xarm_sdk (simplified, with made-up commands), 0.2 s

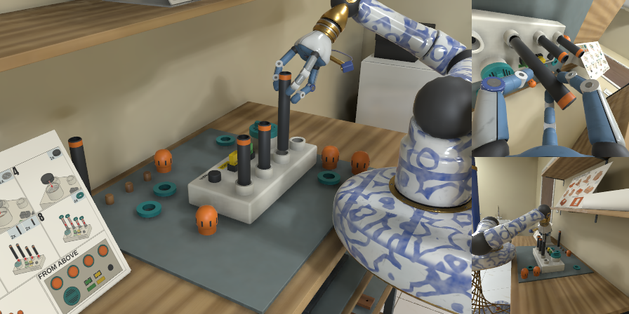R 423 -89 1066, 25 67 -70, 24 66 72, 39, tips 0 -39 147, 20 9 149, -19 9 149. Base. Camera -78 880 1433, 50 -74 -45, -84 -55 -2
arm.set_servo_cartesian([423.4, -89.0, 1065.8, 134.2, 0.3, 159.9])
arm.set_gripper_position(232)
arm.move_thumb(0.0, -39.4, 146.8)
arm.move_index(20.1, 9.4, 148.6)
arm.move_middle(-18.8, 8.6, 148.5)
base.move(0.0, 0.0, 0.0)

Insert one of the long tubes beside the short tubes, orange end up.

arm.set_servo_cartesian([424.5, -88.2, 1064.6, 134.2, 0.3, 159.9])
arm.set_gripper_position(144)
arm.move_index(13.8, 7.8, 146.4)
arm.move_middle(-12.2, 7.6, 146.5)
base.move(0.1, 0.0, 0.0)
